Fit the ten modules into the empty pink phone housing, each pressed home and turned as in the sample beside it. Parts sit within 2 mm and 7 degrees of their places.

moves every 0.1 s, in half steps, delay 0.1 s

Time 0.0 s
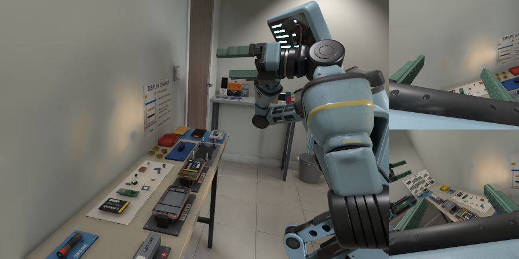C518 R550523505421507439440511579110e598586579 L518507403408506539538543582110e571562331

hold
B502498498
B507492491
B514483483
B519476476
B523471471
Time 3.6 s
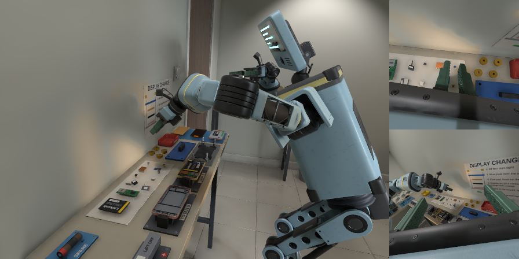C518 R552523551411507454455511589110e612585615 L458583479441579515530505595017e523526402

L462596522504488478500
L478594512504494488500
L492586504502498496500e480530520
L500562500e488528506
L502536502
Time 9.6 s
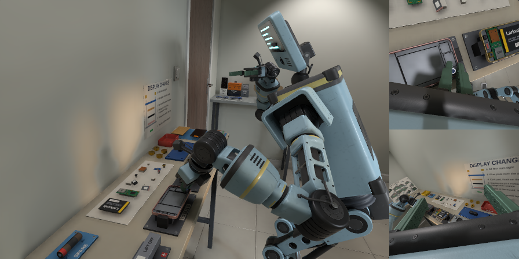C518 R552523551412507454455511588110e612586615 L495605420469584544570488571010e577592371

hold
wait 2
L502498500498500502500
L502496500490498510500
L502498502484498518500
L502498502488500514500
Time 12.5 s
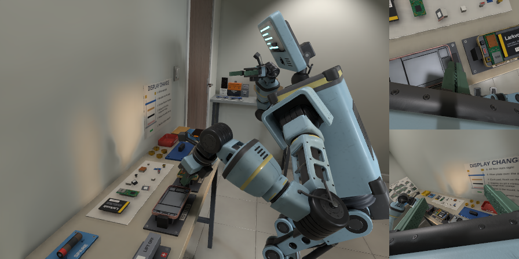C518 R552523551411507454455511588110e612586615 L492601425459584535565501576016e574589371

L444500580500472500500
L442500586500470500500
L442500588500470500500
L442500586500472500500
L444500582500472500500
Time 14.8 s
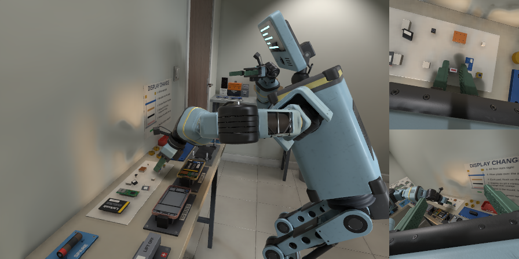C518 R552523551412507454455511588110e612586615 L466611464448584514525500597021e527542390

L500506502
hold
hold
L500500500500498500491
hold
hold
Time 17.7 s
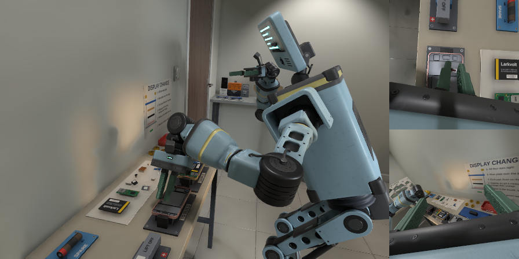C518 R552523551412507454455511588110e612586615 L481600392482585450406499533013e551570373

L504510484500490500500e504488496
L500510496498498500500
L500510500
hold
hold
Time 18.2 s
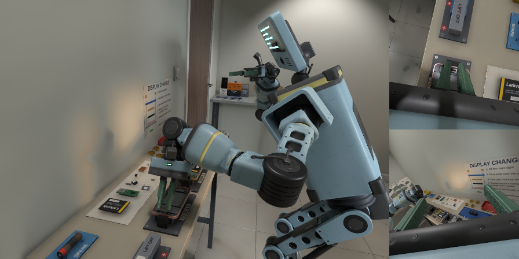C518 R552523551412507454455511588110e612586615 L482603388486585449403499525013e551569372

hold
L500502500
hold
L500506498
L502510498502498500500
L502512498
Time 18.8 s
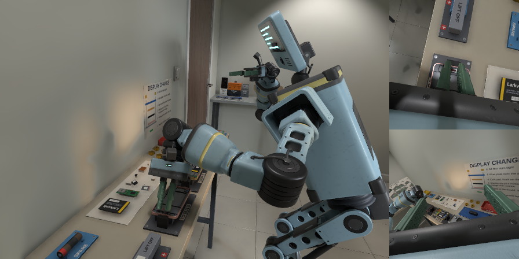C518 R552523551412507454455511588110e612586615 L481604388486585449403499525013e552569372

L500512500
L500508500
L500504500
hold
L500500500500500500503
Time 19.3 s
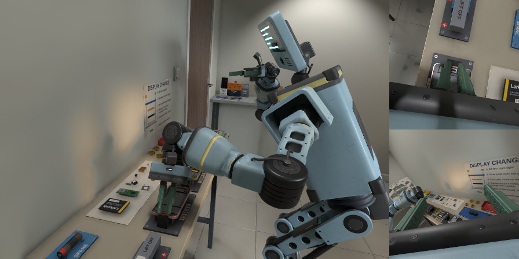C518 R552523551412507454455511588110e612586615 L482606388486585449403499524013e552570372

hold
hold
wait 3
L500498500
L500494500
L500494500498502500500
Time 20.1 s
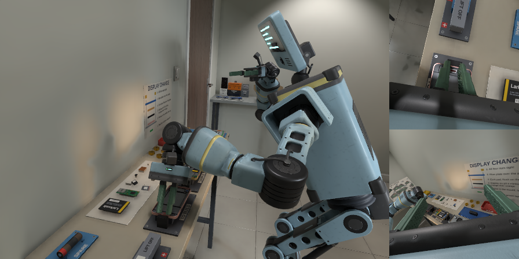C518 R552523551412507454455511588110e612586615 L482606388486585449403499524016e552570372

hold
hold
L500500500500500500484
hold
hold
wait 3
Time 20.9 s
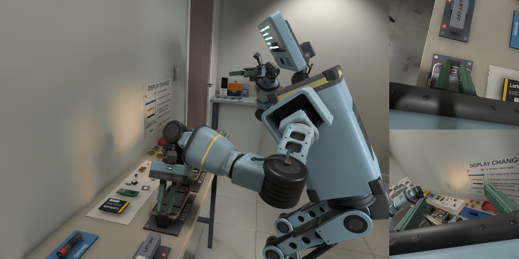C518 R552523551412507454455511588110e612586615 L482605388486585449403499525014e552570372

hold
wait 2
L500502500
L500504500
L500508500
L500510500
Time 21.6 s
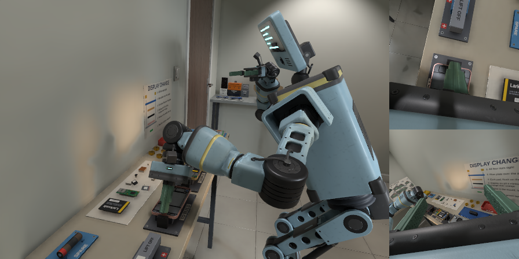C518 R552523551412507454455511588110e612586615 L482605388486585449403499525000e552570372

L500508498
L500510498
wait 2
L500500498
L498488502
L492474512
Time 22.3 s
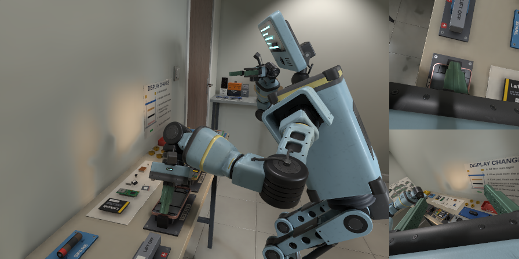C518 R552523551412507454455512588110e612586615 L482605387486585448403499525000e552570372

L486468528498500500515
L470480556
L454492582496500500500
L448498596496500500500
L448500600496500502500
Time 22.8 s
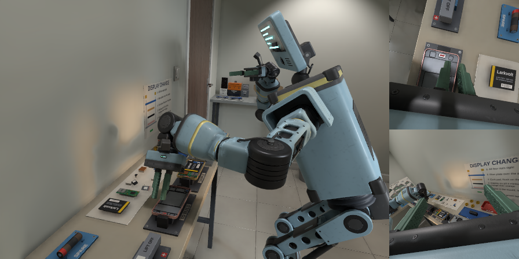C518 R552523551411507454455511589110e612586615 L475600399486584447403500525015e541557377

L446500600496500502500e420418592
L446500600496500502500e426440602
L446502602
L444498600498500502500
L446498600496500502500
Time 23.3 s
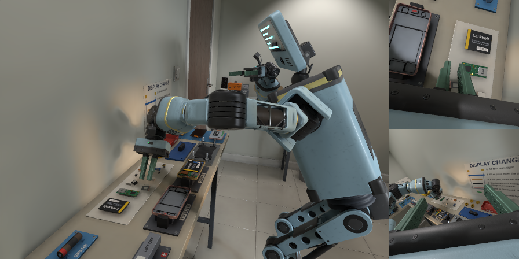C518 R552523551411507454455511589110e612585615 L459600429485581443403500525015e517534409

L448500598496500502500
L452506590496502502500
L460512572e476520586
L478526542
L492540514
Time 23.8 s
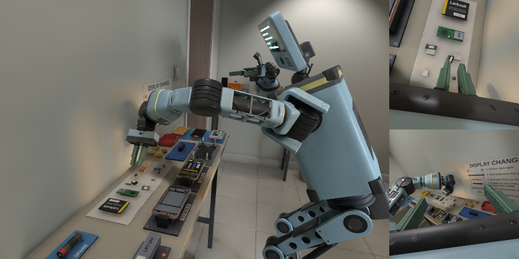C518 R552523551411507454455512589110e612586615 L448602451484579441403500525015e509535433

L498534500
L500522498
hold
hold
hold
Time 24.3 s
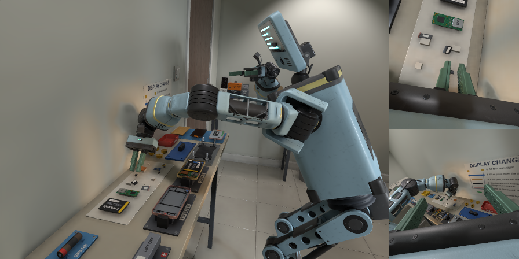C518 R552523551412507454455512588110e612586615 L447609453484579441403499525015e508539436

hold
L500502500
L500504502
L500508502
L500510502
L502512502
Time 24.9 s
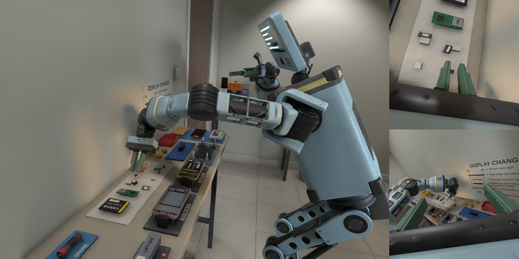C518 R552523551412507454455512588110e612586615 L447610453484579441403499525015e508539436

L502512500
L500508500
L500504500
L500502500
hold
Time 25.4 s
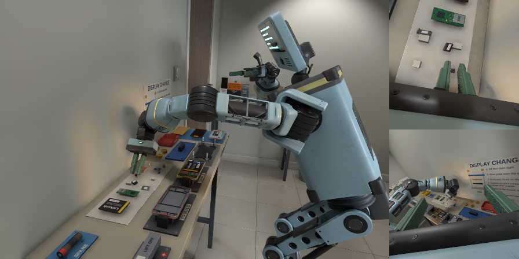C518 R552523551412507454455511588110e612586615 L447612453484579441403499525015e508540436

hold
hold
L500500500500500502493
hold
hold
L500500500500500498497
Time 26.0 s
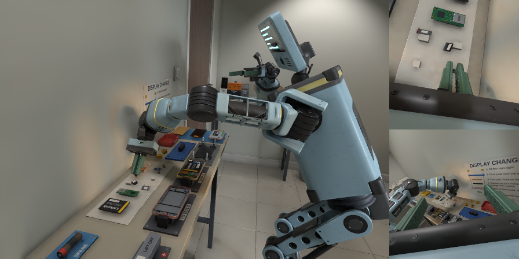C518 R552523551412507454455511588110e612586615 L447612453483579441403498525007e508540436

hold
hold
L500494500
L500484500
L502468494
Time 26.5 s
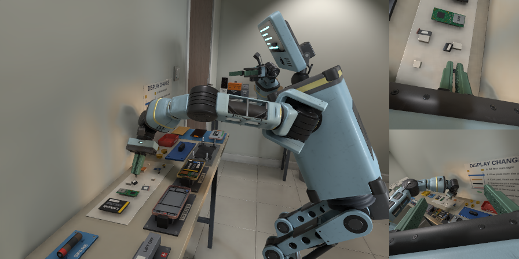C518 R552523551412507454455512588110e612586615 L447611453484579441403499525007e508540436

L508448484
L518446460e512472450
L532464432e520482418
L542484410498498498500e530490402
L546496400498498496500e538500396
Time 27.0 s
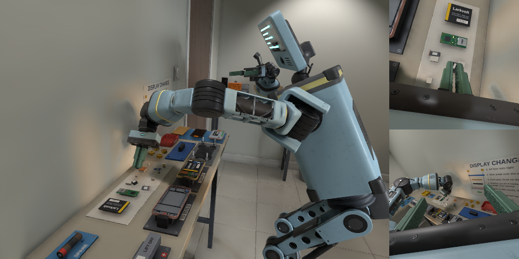C518 R552523551412507454455511588110e612585615 L452600442484579441403499525007e511534425

L548500400
L548500400500500496500
L548500400
L546500400498500496500
L546500400
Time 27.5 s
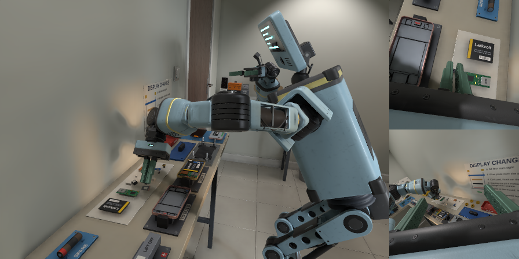C518 R552523551412507454455511588110e612586615 L466600412486579440403502525007e527540392

L546500400498500498500
L544500410498500498500
L538500424
L524504446498498498500
L512510472e518524490
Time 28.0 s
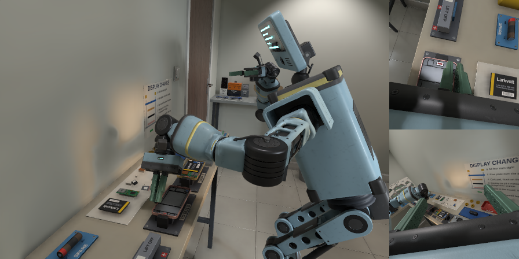C518 R552523551412507454455511588110e612586615 L476600391487579440403504525007e542559377

L502510492e506500496
L500512500e500498500
L500508500e502498498
L500504500
hold
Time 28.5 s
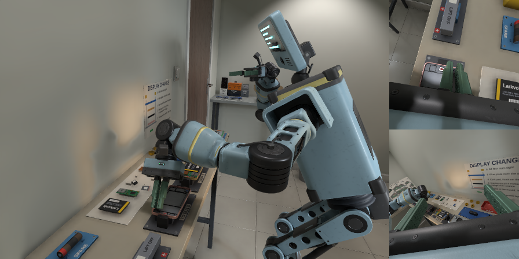C518 R552523551412507454455511588110e612586615 L477603389488578439403504524007e544562375

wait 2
L500502500
L500504500502502500500
L500508500
L500510500
L500510500
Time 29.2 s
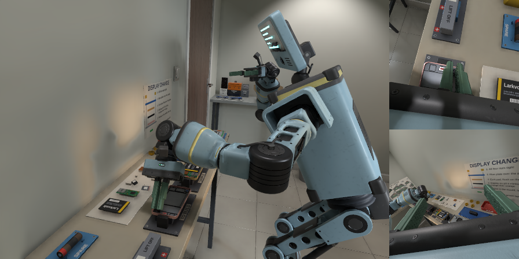C518 R552523551412507454455511588110e612586615 L477604389488579440403504525007e545563375

L500506500
hold
L500502500500500500504
hold
hold
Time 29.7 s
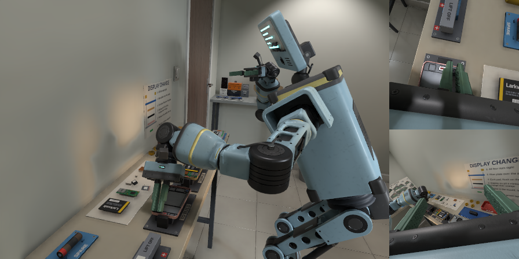C518 R552523551412507454455511588110e612586615 L477605389488579440403504525010e545563375

hold
L498498500
L498496500
L498494500502500506500
L498496500502498510500
hold
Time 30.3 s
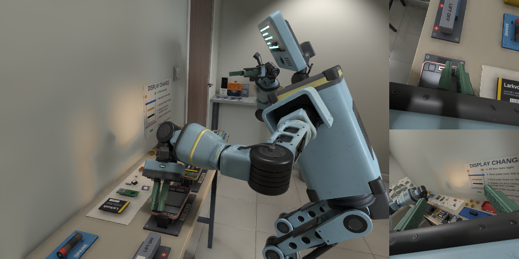C518 R552523551412507454455511588110e612586615 L477604389485579440403501525011e546564375

L500500500500500502500
hold
L500500500500500500489
hold
hold
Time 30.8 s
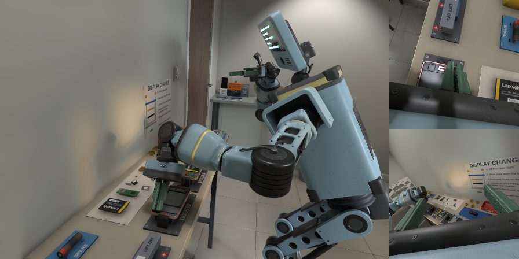C518 R552523551412507454455511588110e612586615 L477604389485579440403500524000e546565374

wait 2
L500502500
L500508500
L500512498
L500516498
L500522496
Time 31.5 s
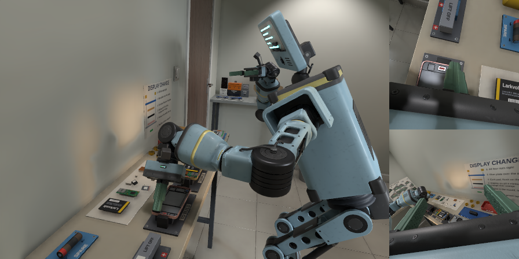C518 R552523551412507454455511588110e612586615 L476605389484579440403499525000e546564374

L500526496
L500528494
hold
hold
L500518496
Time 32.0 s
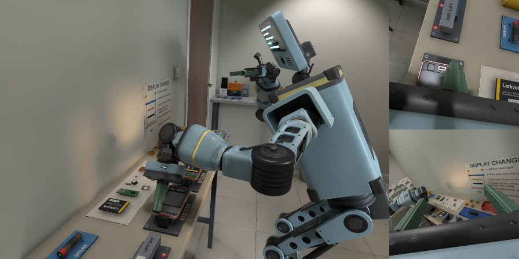C518 R553523551411507454455512588110e612586615 L476605389484578439403499524000e546564375

L500506498
L500488500
L500470506502500500518
L500470530502500500500
L496486556502500500500
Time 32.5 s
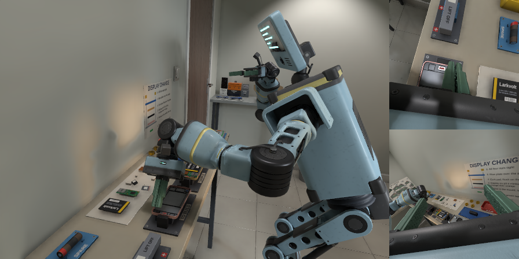C518 R552523551412507454455511588110e612586615 L476601390484579440403499524009e545564375

L492496582504500500500
L492498600
L494500608504500498500e436410562
L494502610504500498500
L492502610506500498500
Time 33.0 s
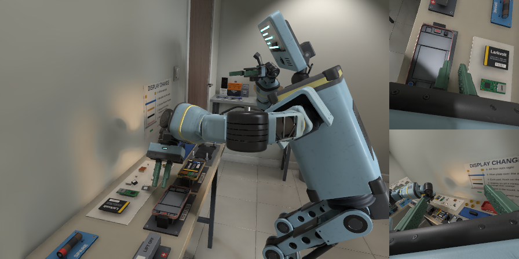C518 R552523551411507454455511588110e612586615 L475600418485580443403499525018e529541389

L492500610
L492500608506500500500
L492502608
L492502608504500498500
L492500608504500498500e466490590
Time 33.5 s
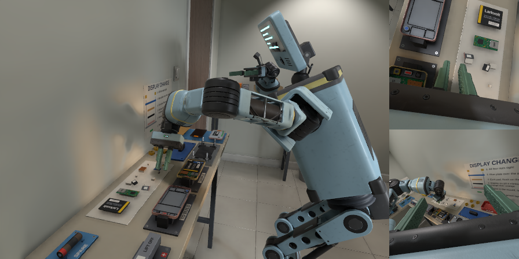C518 R552523551411507454455511589110e612585615 L473601445485582445403499525018e518530409

L490500608506502500500
L492502604
L494506590504500500500
L494514570
L496530538
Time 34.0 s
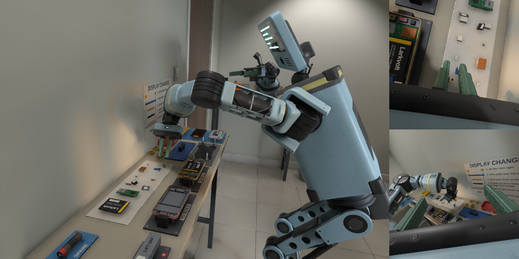C518 R552523551411507454455512588110e612585615 L471602472486584448403499525018e511528434

L498540514
L500534500
L500520500
L500508500
hold
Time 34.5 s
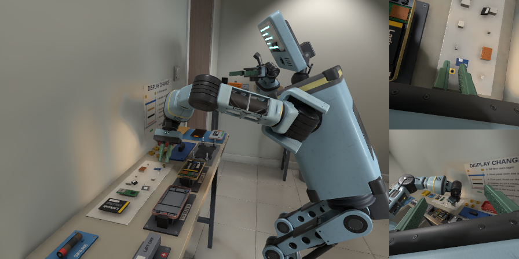C518 R552523551412507454455511588110e612586615 L471609475486585449403499525018e509532440

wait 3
L500502500
L500502500502500498500
L500506502e498510494
L500510502
L500512500
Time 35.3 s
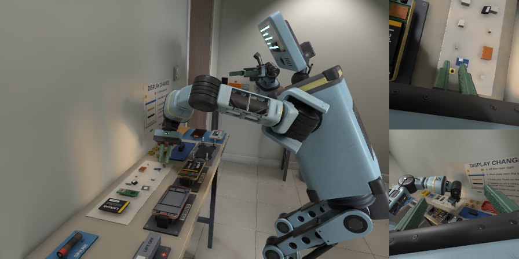C518 R552523551412507454455512588110e612586615 L471610475487585449403500525018e509533439

L500510500
L500508500
L500506502
hold
hold
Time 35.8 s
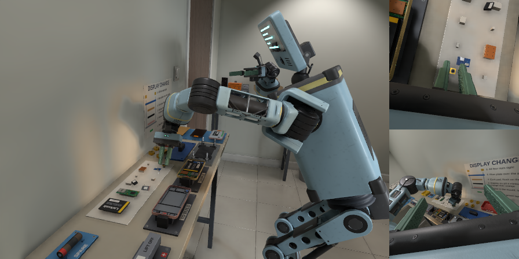C518 R552523551412507454455511588110e612586615 L471612475487585449403500525018e508534440

hold
L500500500500502500491
hold
hold
hold
L500492500
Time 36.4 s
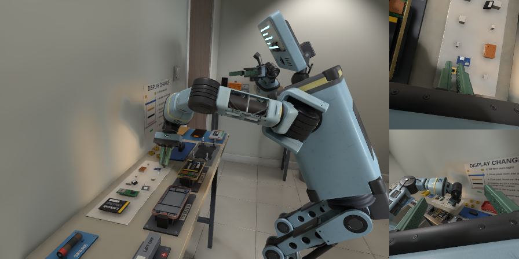C518 R552523551412507454455511588110e612586615 L471612476486585449403500526010e508534440

L500482500500498500497
L502464492
L504446476500500500500
L510446448
L516468416500500498500e520488412
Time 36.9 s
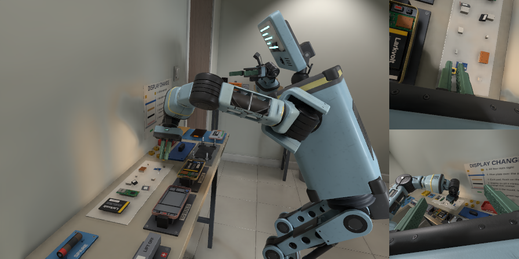C518 R552523551412507454455512588110e612586615 L471603472486585449403499525010e510530436

L520488392498500496500e526504392
L520498384498500496500
L520498384498500496500
L522500386
L522500386498498496500
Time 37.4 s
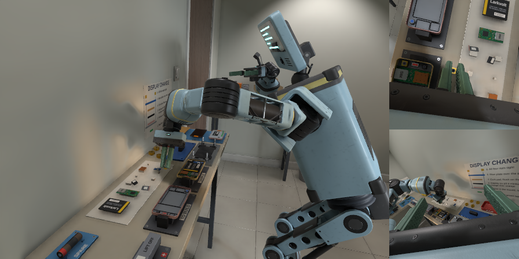C518 R552523551412507454455512588110e612586615 L476600443488585449403502526010e518531409

L522500386
L520500386498500496500
L520500386
L518500402498500496500
L514500430
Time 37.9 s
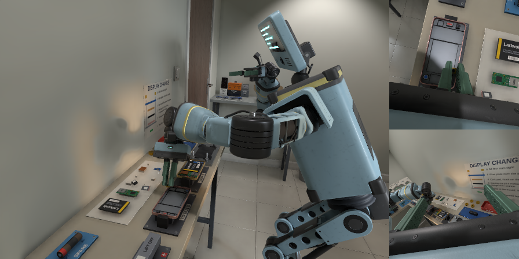C518 R552523551412507454455511588110e612586615 L482601412491585449403505525010e534547383

L508498450
L506498456e528534480
L508500456498500498500e526514482
L510500448e530512482
L510498434e542526478
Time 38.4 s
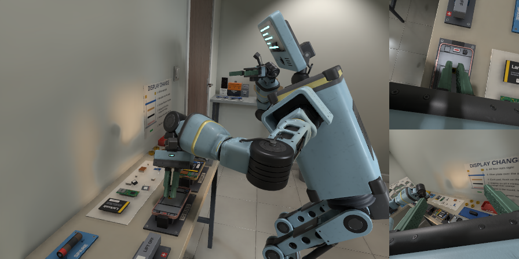C518 R552523551412507454455511588110e612586615 L485601398493585448403507525010e544561375

L512500432498500500500e542524480
L508508456
L502512484
L500512498
L500510502
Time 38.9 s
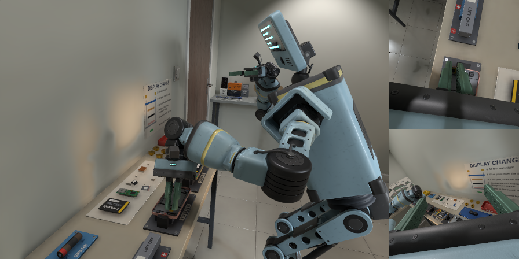C518 R552523551412507454455511588110e612586615 L487602386493585447404508525010e553565371

hold
L500502500
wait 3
L500504500500498498500
L500508502
L500510502
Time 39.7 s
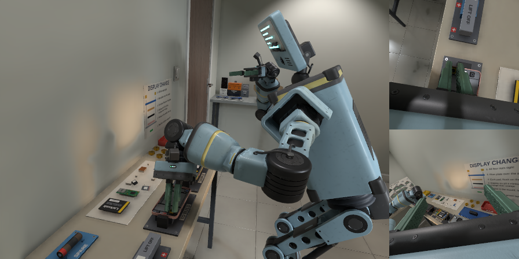C518 R552523551412507454455511588110e612586615 L487604386494584447403508524010e552565371

L500508500
hold
hold
L500500500502500500504
hold
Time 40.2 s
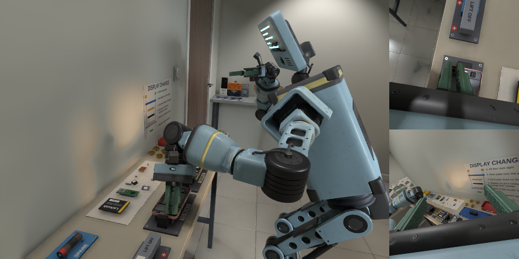C518 R552523551412507454455511588110e612586615 L487605387494584447403509524010e552565371

hold
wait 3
L500498500
L500496500500500504500
L500496502500500512500
L500498500502502516500
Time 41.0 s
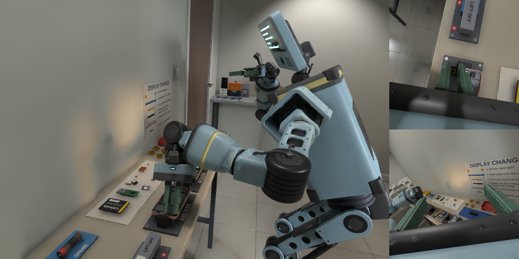C518 R552523551412507454455512588110e612586615 L487605387493585448403507524014e553566371

L500498500502502512500
hold
hold
L500502500500498500486
hold
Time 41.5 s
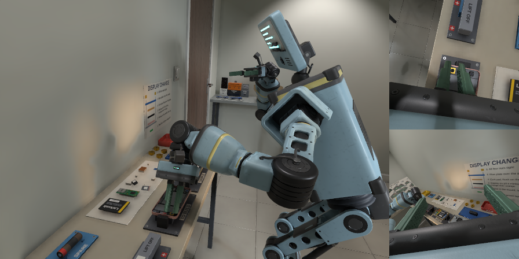C518 R552523551412507454455512588110e612586615 L487604387486584448403499525013e556568370

hold
hold
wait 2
L500504500
L500510500
L500514498
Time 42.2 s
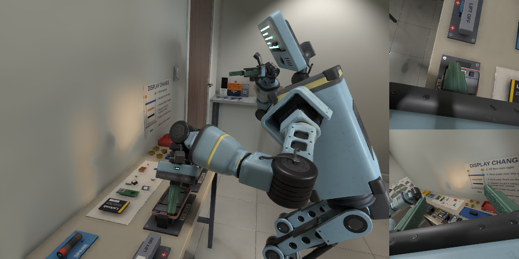C518 R552523551412507454455511588110e612586615 L487605387486584448403499524000e556568370

L500520498
L500524496
L500526496
L500528494
hold
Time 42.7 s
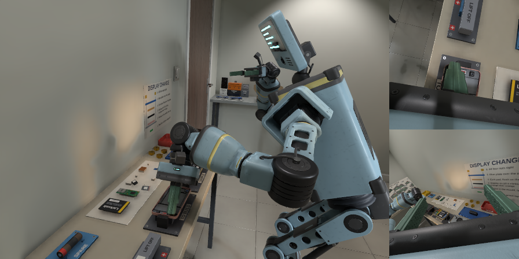C518 R553523551412507454455512588110e612586615 L487605387485584447403498524000e556568370

hold
L500518496
L500506498
L500488500
L498472506502502500516
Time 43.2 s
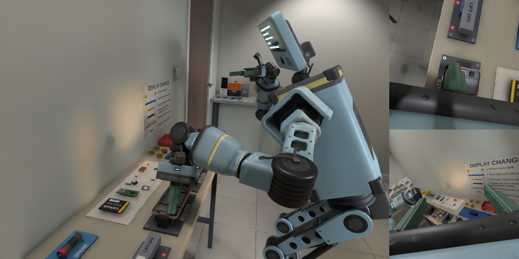C518 R552523551411507454455512588110e612586615 L487605387486584448403499524000e556568370

L494472528502500500500
L486486554
L478496580502500498500
L474500598
L474500604504500500500
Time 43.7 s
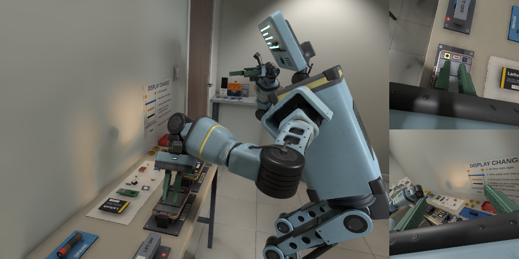C518 R552523551411507454455511588110e612585615 L483601400487585449403499525016e543558376

L474500604504500500500
L472502604e426436568
L472502606504500498500e430448576
L472502606
L472500604504500500500
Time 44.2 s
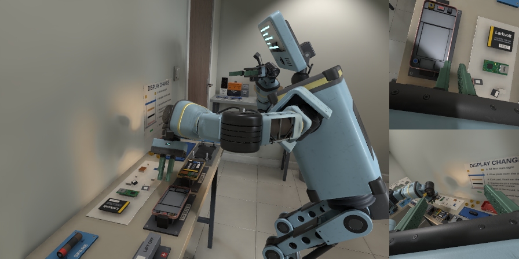C518 R552523551411507454455512588110e612586615 L477601426487586451403500525016e527544390

L472500604
L472500604504502500500
L472500604e460486592
L474502602504500500500e464496594
L478512588
